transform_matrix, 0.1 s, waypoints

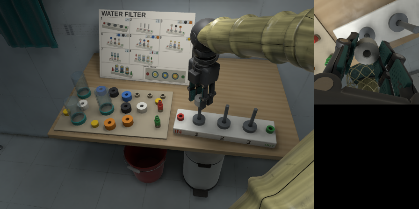R 738 -216 151, -1 0 -100, -53 -85 0, 39. Base. Camera 159 -322 722, 63 29 -72, 36 -93 -6
matrix: 0.850 -0.527 -0.006 0.738 -0.527 -0.850 0.000 -0.216 -0.005 0.004 -1.000 0.151; gripper: 0.039
base: 0.000 0.000 0.000

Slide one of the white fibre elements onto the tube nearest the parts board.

matrix: 0.847 -0.532 -0.012 0.737 -0.532 -0.847 0.007 -0.216 -0.013 0.001 -1.000 0.108; gripper: 0.036
